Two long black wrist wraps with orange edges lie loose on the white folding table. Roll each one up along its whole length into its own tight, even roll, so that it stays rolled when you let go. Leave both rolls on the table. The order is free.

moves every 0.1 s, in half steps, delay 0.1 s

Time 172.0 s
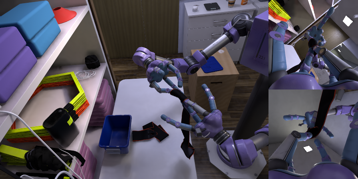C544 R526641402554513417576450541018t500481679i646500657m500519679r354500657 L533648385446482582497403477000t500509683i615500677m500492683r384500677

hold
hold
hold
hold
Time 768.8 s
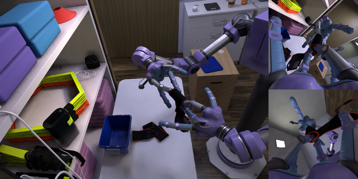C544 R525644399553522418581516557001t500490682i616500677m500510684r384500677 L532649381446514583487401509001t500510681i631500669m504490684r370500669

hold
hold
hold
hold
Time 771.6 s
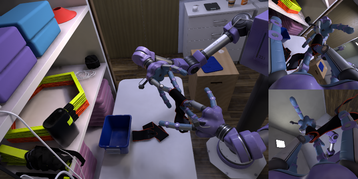C544 R525644399553522418581516557001t500490682i616500677m500510684r384500677 L532649381446514583487401509001t500510681i631500669m504490684r370500669

hold
hold
hold
hold
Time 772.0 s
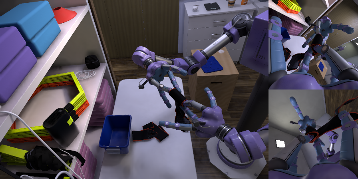C544 R525644399553522418581516557001t500490682i616500677m500510684r384500677 L532649381446514583487401509001t500510681i631500669m504490684r370500669

hold
hold
hold
hold
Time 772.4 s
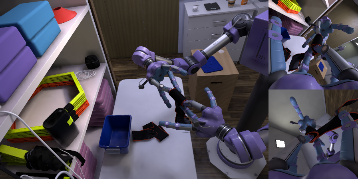C544 R525644399553522418581516557001t500490682i616500677m500510684r384500677 L532649381446514583487401509001t500510681i631500669m504490684r370500669

hold
hold
hold
hold
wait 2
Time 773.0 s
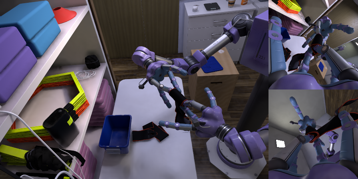C544 R525644399553522418581516557001t500490682i616500677m500510684r384500677 L532649381446514583487401509001t500510681i631500669m504490684r370500669

hold
hold
hold
hold
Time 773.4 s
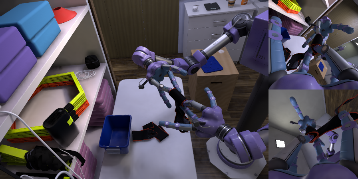C544 R525644399553522418581516557001t500490682i616500677m500510684r384500677 L532649381446514583487401509001t500510681i631500669m504490684r370500669

hold
hold
hold
hold
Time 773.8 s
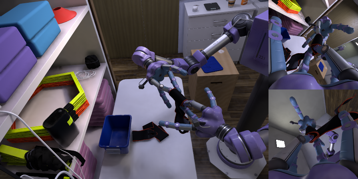C544 R525644399553522418581516557001t500490682i616500677m500510684r384500677 L532649381446514583487401509001t500510681i631500669m504490684r370500669

hold
hold
hold
hold
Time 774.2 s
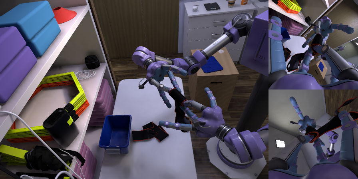C544 R525644399553522418581516557001t500490682i616500677m500510684r384500677 L532649381446514583487401509001t500510681i631500669m504490684r370500669

hold
hold
hold
hold
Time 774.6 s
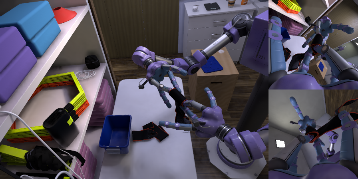C544 R525644399553522418581516557001t500490682i616500677m500510684r384500677 L532649381446514583487401509001t500510681i631500669m504490684r370500669

hold
hold
hold
hold
hold
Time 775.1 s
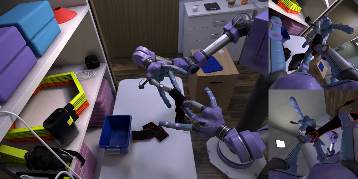C544 R525644399553522418581516557001t500490682i616500677m500510684r384500677 L532649381446514583487401509001t500510681i631500669m504490684r370500669

hold
hold
hold
hold
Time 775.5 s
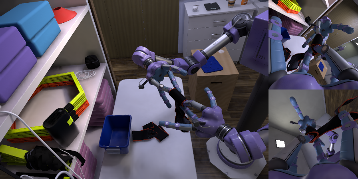C544 R525644399553522418581516557001t500490682i616500677m500510684r384500677 L532649381446514583487401509001t500510681i631500669m504490684r370500669

hold
L500500498
L502500498t500496497i504500497m496508496r496500498
L502502498t500506499i510500492m496497497r490500494
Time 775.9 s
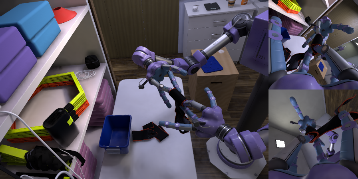C544 R525644399553522418581516557001t500490682i616500677m500510684r384500677 L532649381446514583487401508001t500510681i631500669m504490684r370500669

L502504498t500511499i514500489m496490496r486500490
L504506496t500514500i512500491m496485498r489500491
L507510491t500508498m498486497
L511514485t500502499m500494499
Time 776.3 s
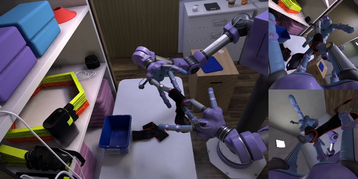C544 R525644399553522418581516557001t500490682i616500677m501510684r384500677 L533650380446514583487401508017t500520680i644500660m500484680r357500660

L514514479r497500497
L518512473
L520514470500500504500t500506500m500494500
L520524474491498517500t500513500m500488500
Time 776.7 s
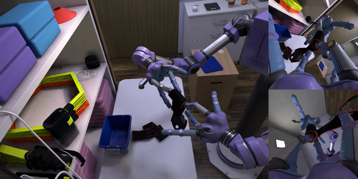C544 R525644399553522418581516557001t500490682i616500677m501510684r384500677 L535653376446515583487401509025t500522679i646500657m500477679r356500660

L519538480482496531500
L519554480474496548500t500507500
L520566478467496561500
L519568482465494563500
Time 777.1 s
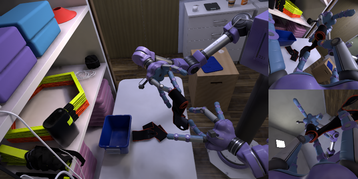C544 R525644399553522418581516557001t500490682i616500677m501510684r384500677 L539660371441512580508402520048t500535679i646500657m500467679r356500660

L515566489467494561500
L511566493467496561500
L508566497467496561500
L502566504467494561500
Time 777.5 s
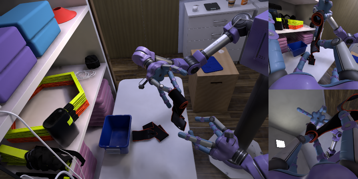C544 R525644399553522418581516557001t500490682i616500677m501510684r384500677 L542674368435503576548424544050t500535679i646500657m500466679r356500660

L499566510467494561500
L495568516467494561500
L492566521467494559500
L492558521470496553500
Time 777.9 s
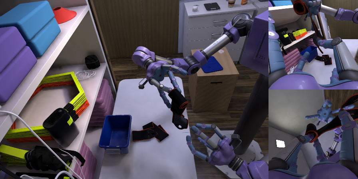C544 R525644399553522418581516557001t500490682i616500677m501510684r384500677 L542688370433490574571465560050t500535679i646500657m500466679r356500660

L491546517475496544500
L495530510484496527500
R500500500
L500500502498500500500
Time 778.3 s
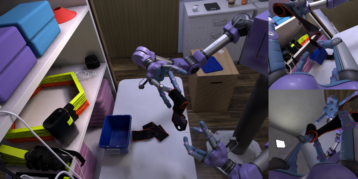C544 R525644399553522418581516557001t500490682i616500677m501510684r384500677 L541697373435482574575500566050t500535679i646500657m500466679r356500660

hold
hold
hold
hold
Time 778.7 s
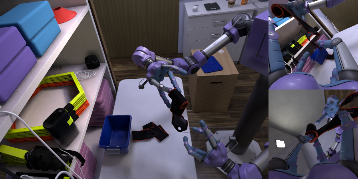C544 R525644399553522418581516557001t500490682i616500677m501510684r384500677 L541698374435483574575500566050t500535679i646500657m500466679r356500660

hold
hold
hold
hold
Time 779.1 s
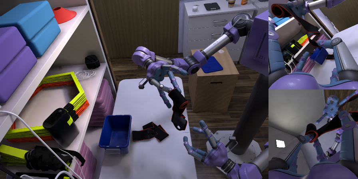C544 R525644399553522418581516557001t500490682i616500677m501510684r384500677 L541697373435483574575500566050t500535679i646500657m500466679r356500660

hold
hold
hold
hold
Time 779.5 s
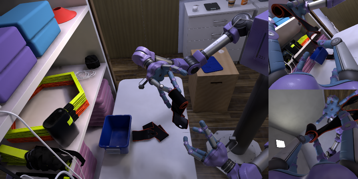C544 R525644399553522418581516557001t500490682i616500677m501510684r384500677 L541697373435483574575500566050t500535679i646500657m500466679r356500660

hold
hold
hold
hold
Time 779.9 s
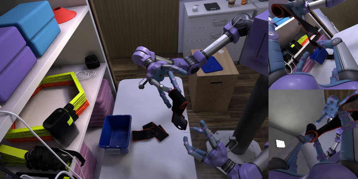C544 R525644399553522418581516557001t500490682i616500677m501510684r384500677 L541697373435483574575500566050t500535679i646500657m500466679r356500660

hold
hold
hold
hold
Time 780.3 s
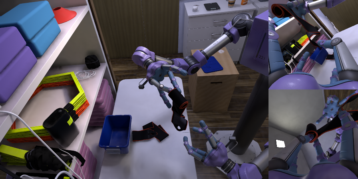C544 R525644399553522418581516557001t500490682i616500677m501510684r384500677 L541697373435483574575500566050t500535679i646500657m500466679r356500660

hold
hold
hold
hold
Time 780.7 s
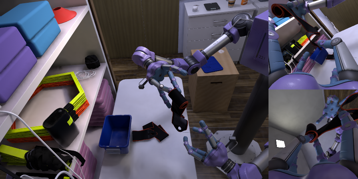C544 R525644399553522418581516557001t500490682i616500677m501510684r384500677 L541697373435483574575500566050t500535679i646500657m500466679r356500660

hold
hold
hold
hold
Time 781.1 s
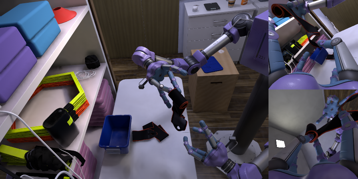C544 R525644399553522418581516557001t500490682i616500677m501510684r384500677 L541697373435483574575500566050t500535679i646500657m500466679r356500660

hold
hold
hold
hold
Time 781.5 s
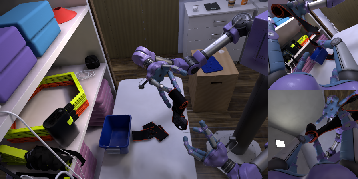C544 R525644399553522418581516557001t500490682i616500677m501510684r384500677 L541697373435483574575500566050t500535679i646500657m500466679r356500660

hold
hold
L498500502
L485502519500492500500
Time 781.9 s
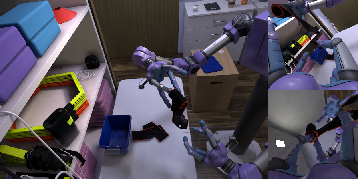C544 R525644399553522418581516557001t500490682i616500677m501510684r384500677 L541697373435483574575500566050t500535679i646500657m500466679r356500660

L471500538500486500500t500499500r498500498
L467498543t500496498i498500501m500505498r499500499
L470494532500496500500t500495500i499500500m500505500r498500498
L478496522i501500499r497500497
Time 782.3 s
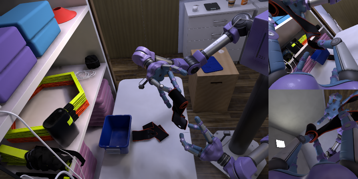C544 R525644399553522418581516557001t500490682i616500677m501510684r384500677 L536697380431483570571500570048t500534679i645500658m500466678r357500660

L485496515t500497501m500503501
L492498507t500495500m500504500
Lt500495500m500505500
L502500498t500495500m500505500
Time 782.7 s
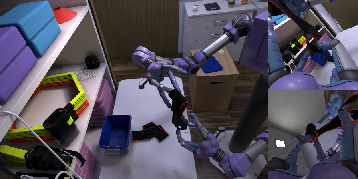C544 R525644399553522418581516557001t500490682i616500677m501510684r384500677 L532697383430483570571500571038t500528679i647500657m500471679r358500661

Lt500495500m500505500
Lt500495500m500505500
Lt500495500m500505500
Lt500495500m500505500
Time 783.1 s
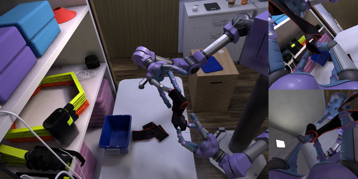C544 R525644399553522418581516557001t500490682i616500677m501510684r384500677 L533697383430483570571500571025t500522679i647500657m500477679r358500661

Lt500495500m500505500
Lt500495500m500506500
Lt500495500m500506500
Lt500495500m500506500
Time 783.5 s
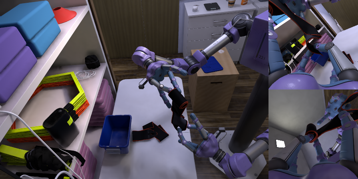C544 R525644399553522418581516557001t500490682i616500677m501510684r384500677 L533697383430483570571500571015t500516679i647500657m500482679r358500661

Lt500495500m500506500
Lt500495500m500506500
Lt500494500m500507499
Lt500494500m500508501
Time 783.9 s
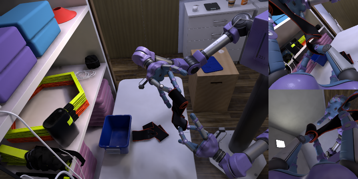C544 R525644399553522418581516557001t500490682i616500677m501510684r384500677 L533697383430483570571500571001t500510679i647500657m500489680r358500661

Lt500492500m500509500
Lt500492498i499500501m500509496
Lt500489494i493500506m500516493r500500499
Lt500489494m500517492r504500503
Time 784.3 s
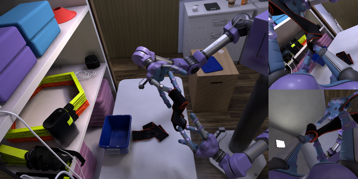C544 R525644399553522418581516557001t500490682i616500677m501510684r384500677 L533697383430483570571500571000t500508683i646500657m500489684r358500661

Li492500506r506500505
Li492500506r504500503
Li492500506r502500501
Li492500505r502500501
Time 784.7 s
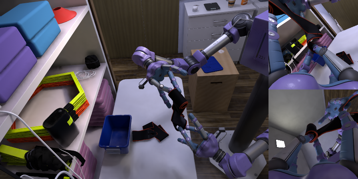C544 R525644399553522418581516557001t500490682i616500677m501510684r384500677 L533697383430483570571500571000t500509683i638500664m500490684r365500667

Li492500505r504500502
Li492500505r506500504
Li492500504r507500504
Li493500504r506500504
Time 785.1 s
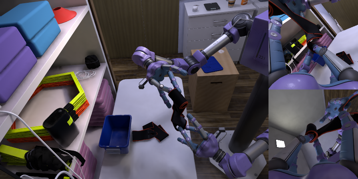C544 R525644399553522418581516557001t500490682i616500677m501510684r384500677 L533697383430483570571500571000t500509683i628500671m500490684r370500670

Lr504500502
Lr503500502
Lr502500501
Lr502500501
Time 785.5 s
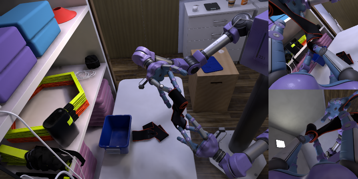C544 R525644399553522418581516557001t500490682i616500677m501510684r384500677 L533697383430483570571500571000t500509683i621500674m500490684r376500673

Lr501500500
Lr501500500
Lr501500500
hold
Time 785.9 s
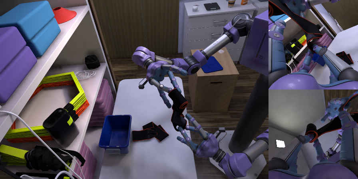C544 R525644399553522418581516557001t500490682i616500677m501510684r384500677 L533697383430483570571500571000t500509683i621500675m500490684r378500674

hold
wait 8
L500502500
L500506500
L500510498
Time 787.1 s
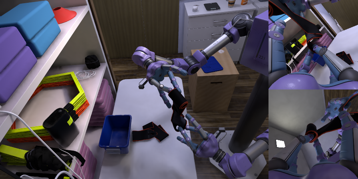C544 R525644399553522418581516557001t500490682i616500677m501510684r384500677 L533697383430483570571500571000t500509683i621500675m500490684r379500674

L500512498
L498512498
L498512498
L500512498
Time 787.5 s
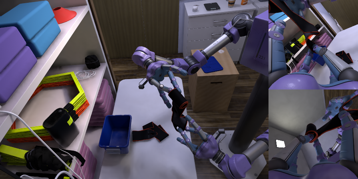C544 R525644399553522418581516557001t500490682i616500677m501510684r384500677 L532699382430483570571500571000t500509683i621500675m500490684r379500674

L500512498
L500512498
L498510498
L500510498
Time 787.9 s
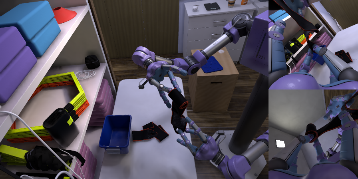C544 R525644399553522418581516557001t500490682i616500677m501510684r384500677 L532702382430483570571500571000t500509683i621500675m500490684r379500674

L500510498
L500512498
L498512498
L498512498
